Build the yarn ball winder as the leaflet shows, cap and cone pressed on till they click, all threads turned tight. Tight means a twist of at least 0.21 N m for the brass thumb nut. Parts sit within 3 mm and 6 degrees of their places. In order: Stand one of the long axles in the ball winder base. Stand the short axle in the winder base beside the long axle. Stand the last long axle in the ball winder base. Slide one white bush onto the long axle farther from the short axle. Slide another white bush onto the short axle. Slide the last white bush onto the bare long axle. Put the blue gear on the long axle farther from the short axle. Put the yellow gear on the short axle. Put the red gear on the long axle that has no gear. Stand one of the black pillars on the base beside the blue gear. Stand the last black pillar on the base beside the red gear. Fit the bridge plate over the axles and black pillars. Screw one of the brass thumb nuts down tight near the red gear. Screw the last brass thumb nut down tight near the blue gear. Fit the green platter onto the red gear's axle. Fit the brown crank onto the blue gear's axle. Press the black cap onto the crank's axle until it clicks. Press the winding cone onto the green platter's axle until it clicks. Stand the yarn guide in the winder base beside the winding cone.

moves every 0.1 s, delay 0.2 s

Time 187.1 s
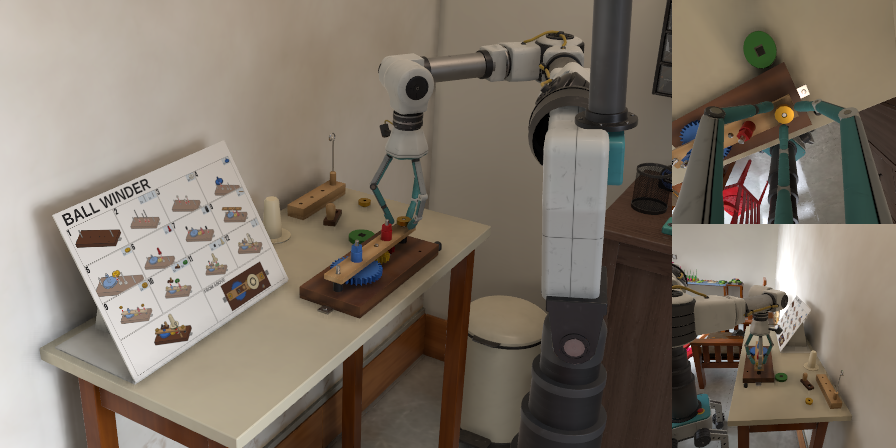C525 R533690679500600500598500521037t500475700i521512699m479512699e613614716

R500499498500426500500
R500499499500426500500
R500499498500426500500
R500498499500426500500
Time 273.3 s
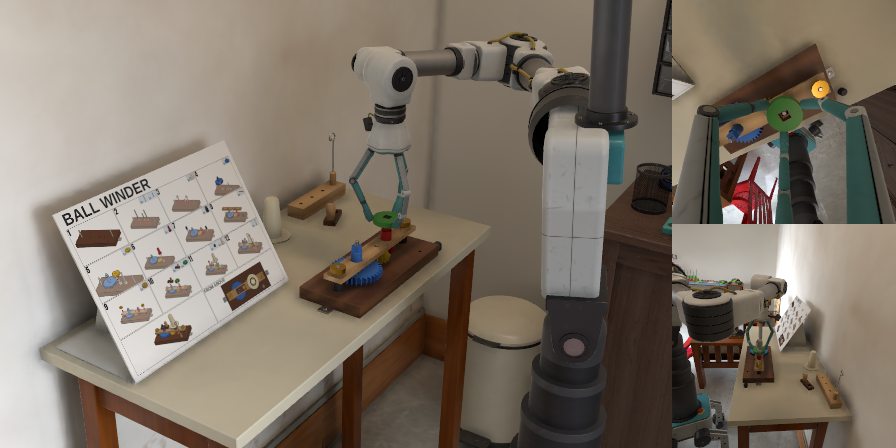C525 R523682664500600499600500496053t500468699i529517699m471517699e594616717

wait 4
R500500499501501500500t500505499m510496498
R500502499
R500503498
R501504498
R501504498
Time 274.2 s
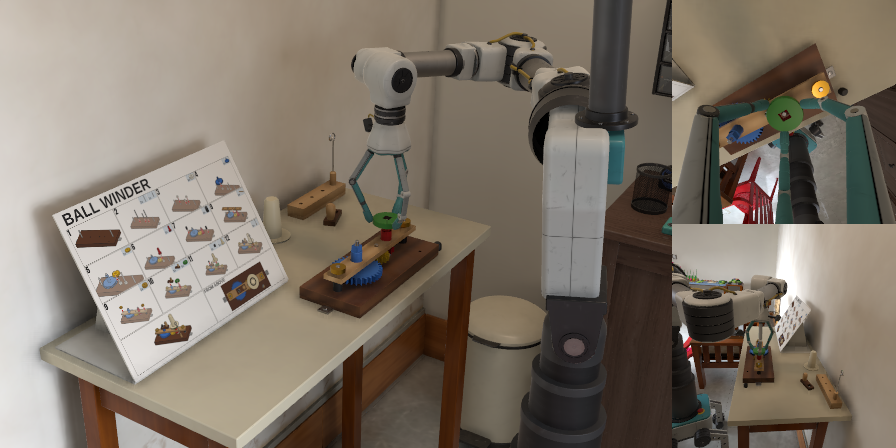C525 R523682664500600500600500495053t500468699i529517699m471518699e593616717

hold
hold
hold
hold
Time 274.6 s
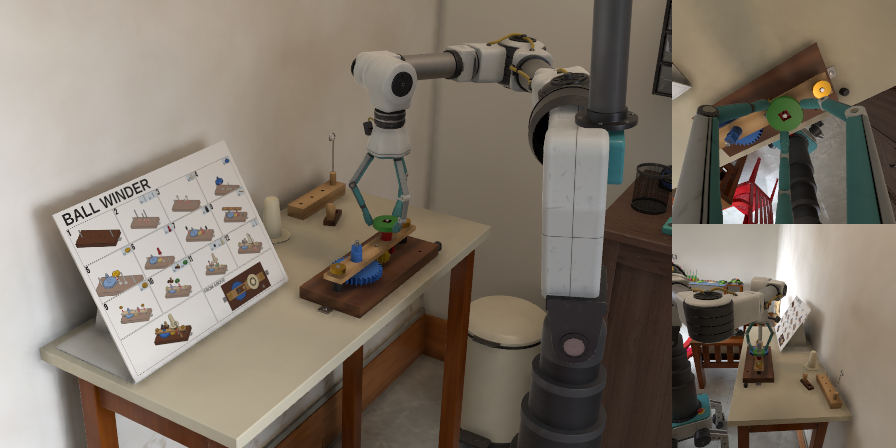C525 R523684664500600500600500495053t500468699i529517699m471518699e593616717

R500501499
R500503499
R500504499
R501504499t500504500i493497499m507496499
Rt500501500i498499500m502499500
R501501499t500499500i501500500m499500500
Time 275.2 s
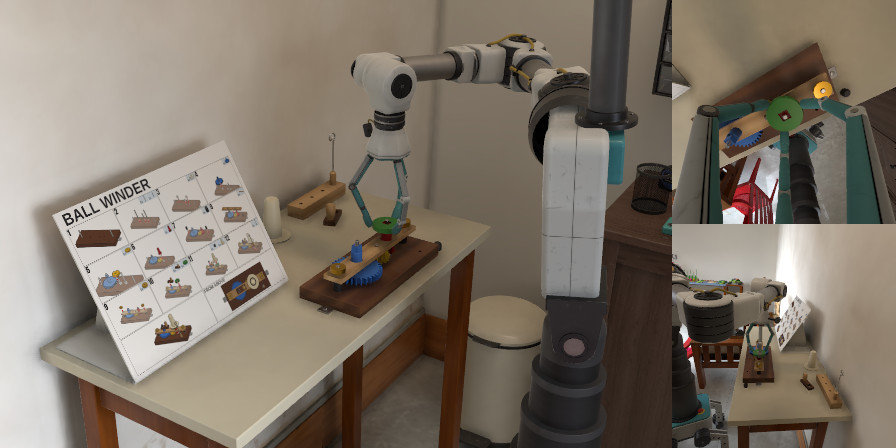C525 R523685664500600500600500495053t500468699i529517699m471518699e593617717

Ri501501500m499501500
Rt500498500i501501500m499501500
Rt500498500i502501500m498501500
Rt500495500i504502500m496502500
Rt500495500
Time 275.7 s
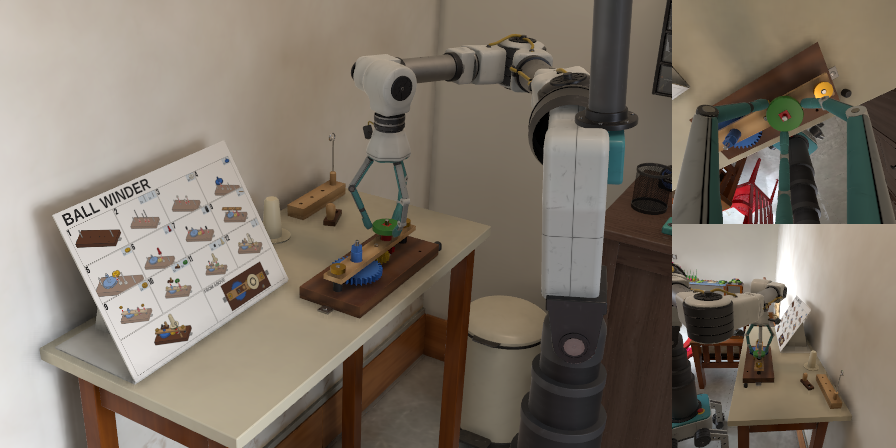C525 R523686665500600500600500495058t500465699i531518700m469519700e594617717

Rm498501500
hold
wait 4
R500489500
R498480503500501500500t500502500i497498500m502498500
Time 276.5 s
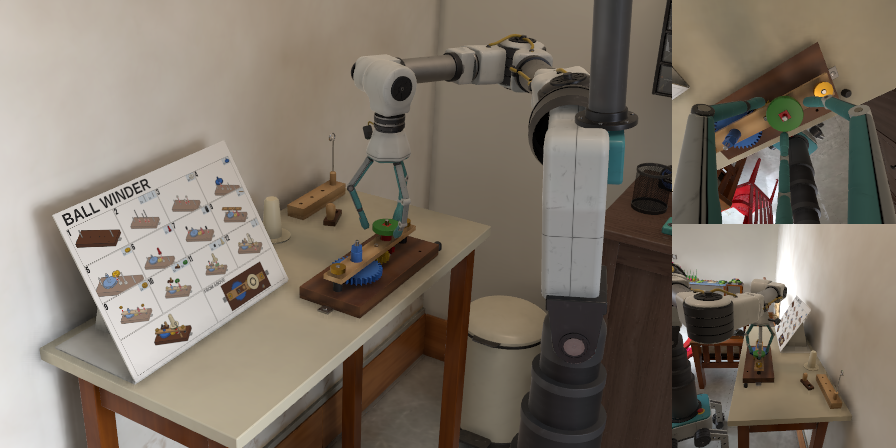C525 R523686665500600500600500495066t500461699i534520700m466520700e594617717

R493472512500504500500t500508500i493496500m507495500
R487472523500507500500t500512500i489494500m510494500
R479482538500513500500t500512500i489494500m511494500
R472495550500519500500t500502500i496497499m504498499e505496501
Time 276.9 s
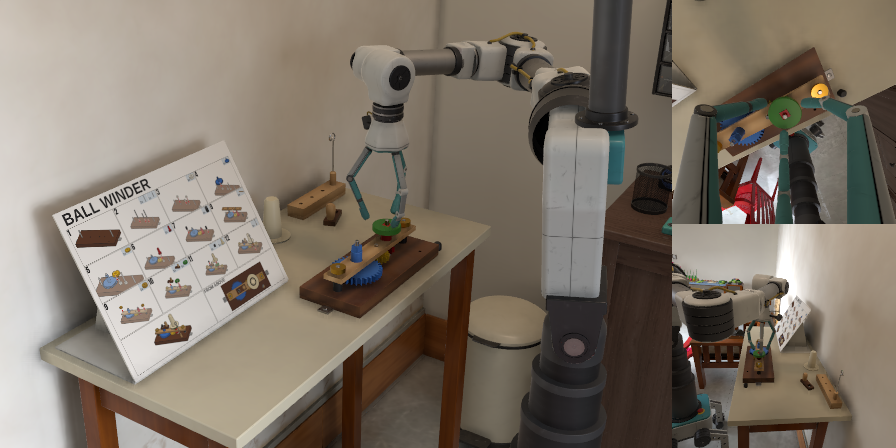C525 R521679668500600500600500492050t500469699i527516700m472516700e594615717

R466508560500526501500t500506498i491494497m509495497
R464517565501531501500t500501500i499499500m501499500
R465520565501532500500t500504500i495497500m504497500
R467521562501530500500t500499501i502502501m498501501
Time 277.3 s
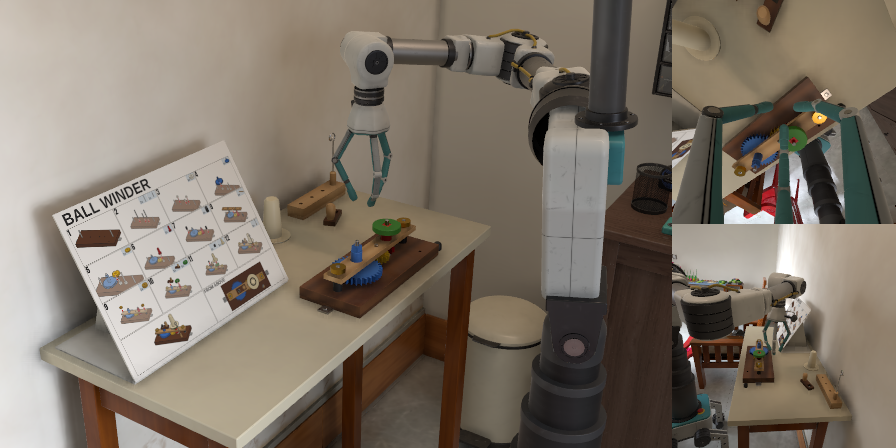C525 R510680686500600499594499467031t500477698i518510698m481511698e593615717

R470519555501525500500t500501500i498499500m502499500
R474518547501520501500t500500501i503502501m498501501
R479516537501515501500
R484514528501510501500
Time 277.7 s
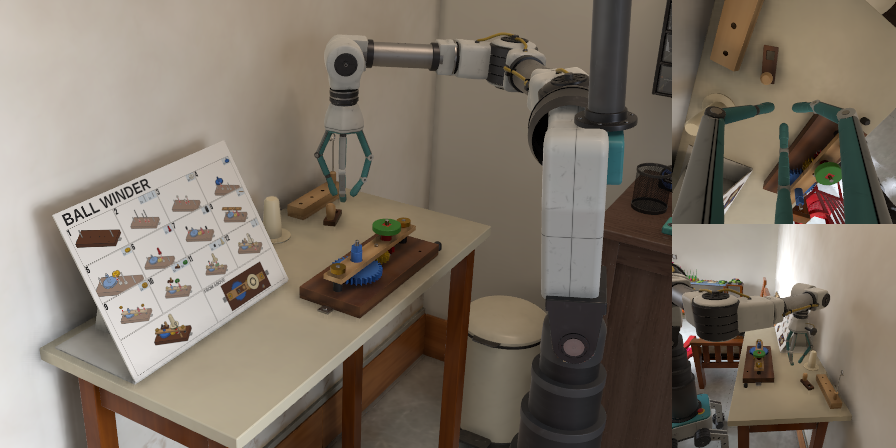C525 R500687706501600499580499440031t500477699i518511699m481511699e588617716

R490512518501506501500
R494510511
hold
hold
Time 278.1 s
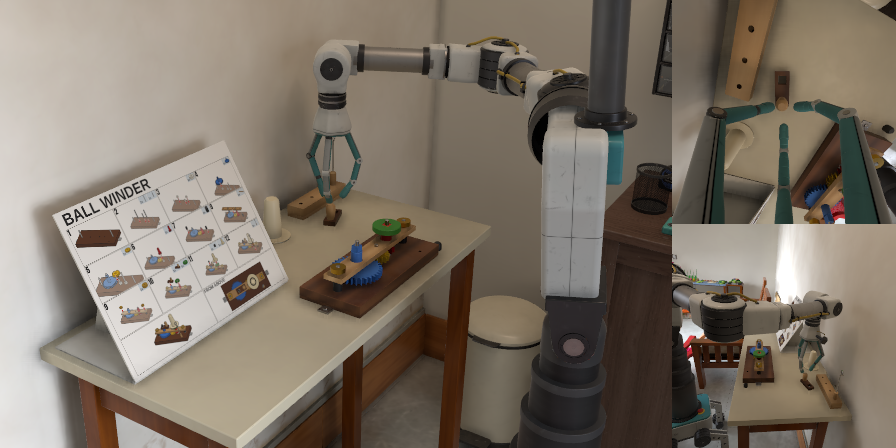C525 R495691714500600499574499432034t500477700i520512700m480511699e585619716

hold
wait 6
R500503499
R500507499
R500513499
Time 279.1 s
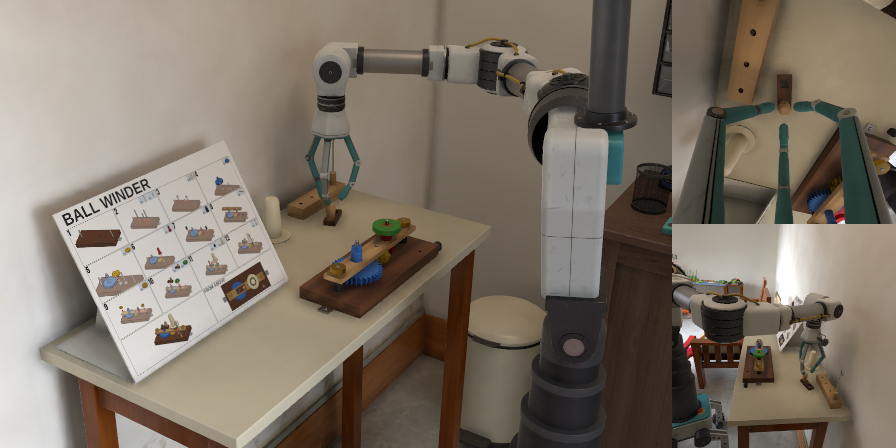C525 R495692714500600500574500432034t500477700i520512700m480511699e584619716

R501515499t500504500i497498500m502499500
R501514499t500506500i495497500m504498500
R501510499t500506500m504498500
Rt500506500i495497500m504498500
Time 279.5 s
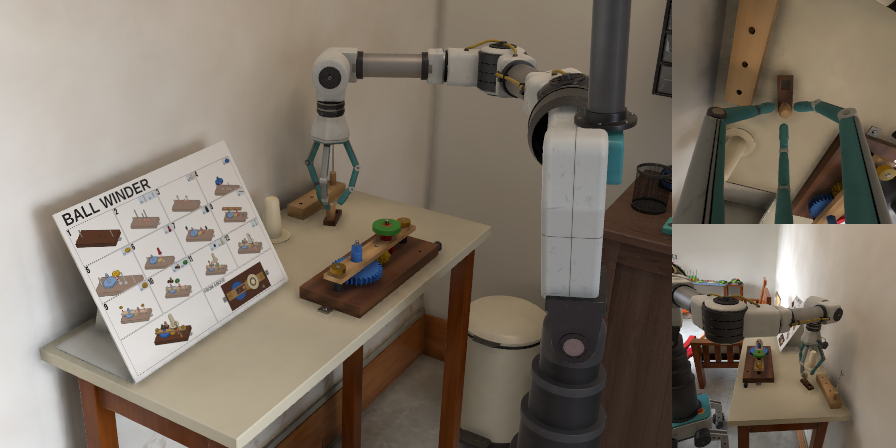C525 R495697715500600500574500432030t500480700i519511700m481511699e584620716

Rt500506500i495497500m504498500
Rt500506500i495497500m504498500
Rt500503499i496498499m503498499
Rt500507497i491495496m509495497
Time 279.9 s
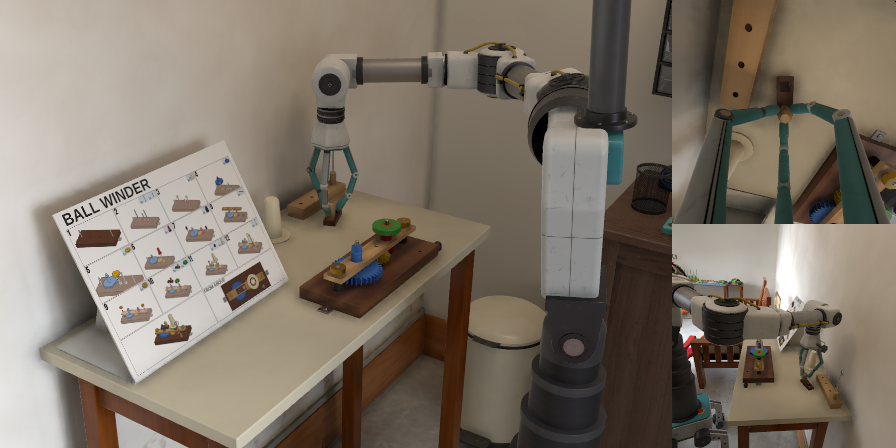C525 R495699715500600500574500432019t500487700i514508700m485509700e584621716

Rt500509496i489493495m511494495
R501499498t500508497
Ri489494496m511494496
R501494497500499500500i489495496
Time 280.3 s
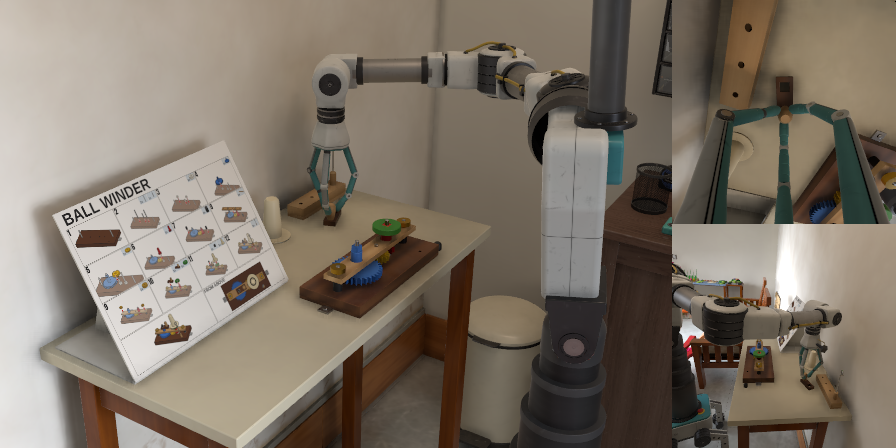C525 R495699715500600500574500432017t500488699i513507699m485509699e584621716

R502486493500497500500
R504477485500489500500
R507471475501478500500
R510469466501465500500e505491501
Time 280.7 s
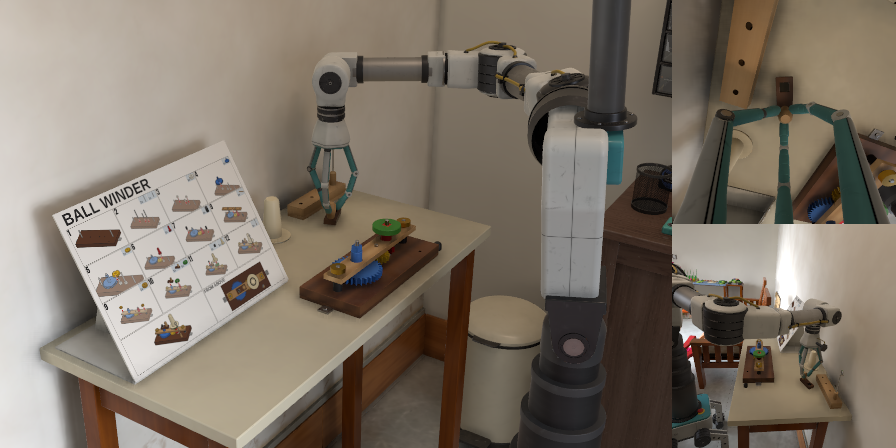C525 R495696713500600499576500435017t500488699i513508699m485509699e585620716

R512470459500454500500e504491501
R513472456500447500500e504491501
R513476456500444499500
R513478458500444499500
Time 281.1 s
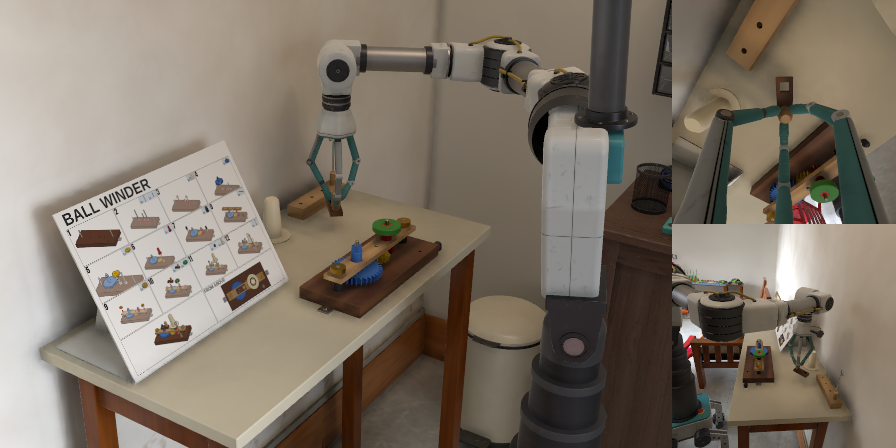C525 R498686701500600500597500476017t500488699i513508699m485509699e586617716

R512479459499443499500
R512480461499443500500
R511481461499443500500
R511481461500443500500
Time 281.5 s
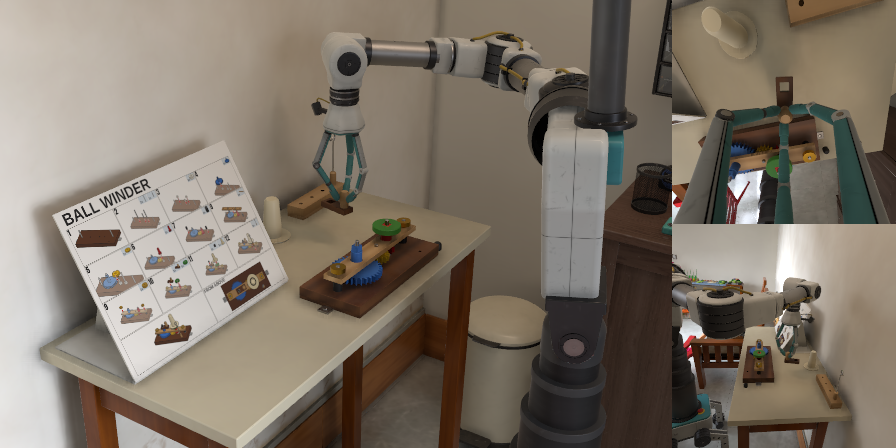C525 R502680688500600500592500539017t500488699i513508699m485509699e586616716

R511480461500443500500
R511480460500443500500e492494499
R512479459500443499500
R513479456500443499500t500507498i488496496
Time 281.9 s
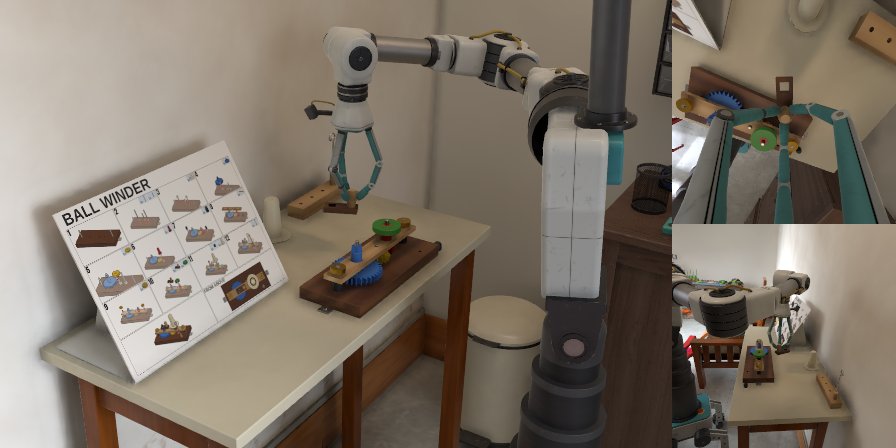C525 R506674675499600500549500587017t500488699i513508699m485509699e583615716

R514480453500443499500
R514485451499447500500
R514494452499455500500
R512506459499467500500
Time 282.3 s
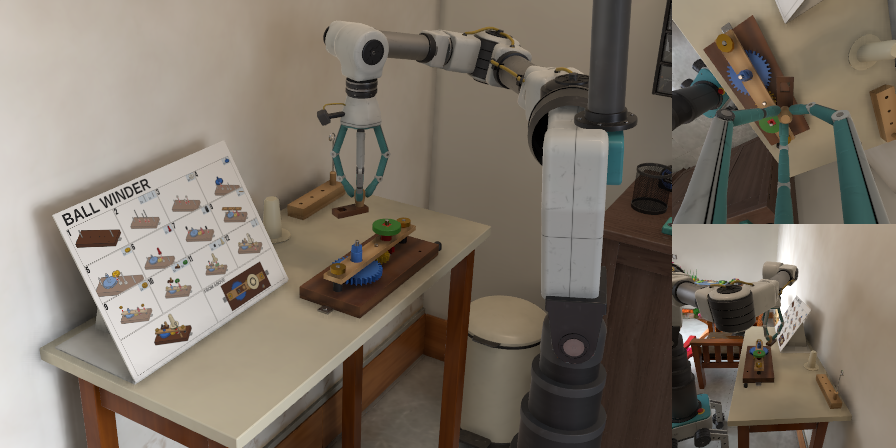C525 R510668661500600500487500599017t500488699i513508699m485508699e577613715

R509516470500481499500
R506520482
R504518491
R502512496
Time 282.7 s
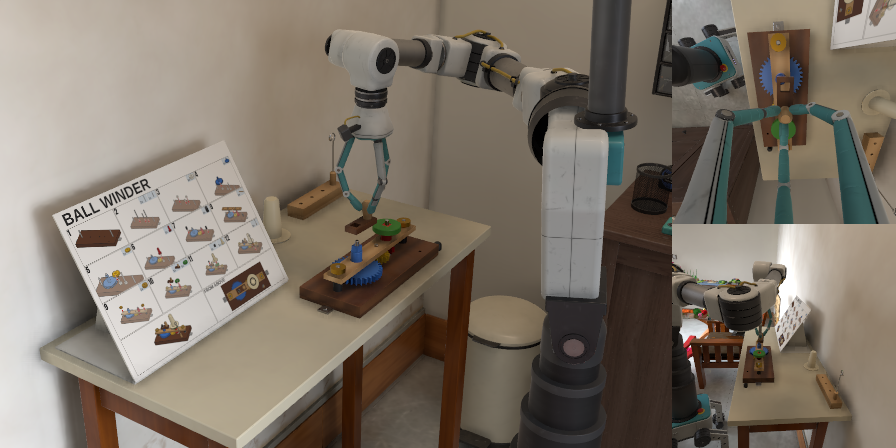C525 R513671650500600500458500591017t500488699i513508699m485508699e571615713

hold
hold
Ri489494496m511495497
hold
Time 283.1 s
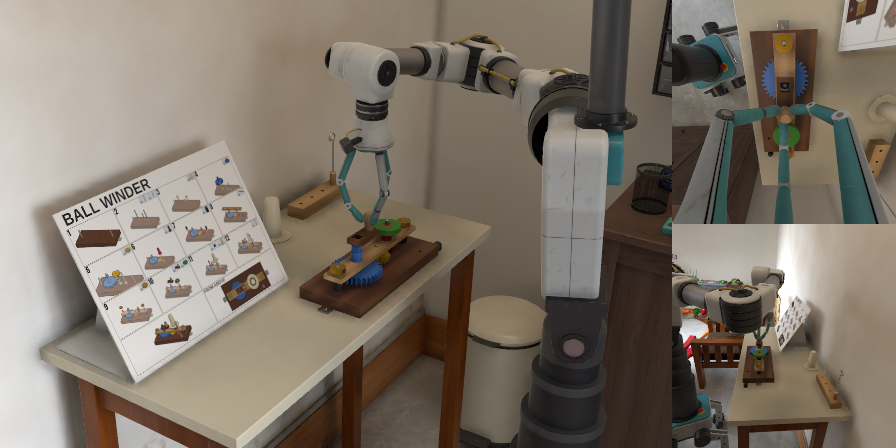C525 R514675649500600500458500591017t500488699i513508699m485508699e572617713

Rt500506498m512495496
hold
hold
hold
